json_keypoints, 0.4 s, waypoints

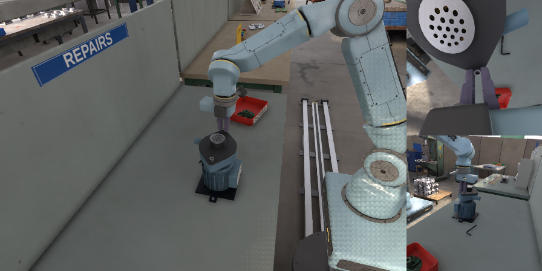R 535 -1 185, 0 1 -100, 98 -19 0, 11. Camera 388 629 648, 26 -75 -61, -96 -29 -6
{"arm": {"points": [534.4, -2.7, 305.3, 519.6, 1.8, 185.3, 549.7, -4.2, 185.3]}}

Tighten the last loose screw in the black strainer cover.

{"arm": {"points": [538.1, 1.1, 305.2, 531.3, 15.2, 185.4, 545.0, -9.0, 185.0]}}
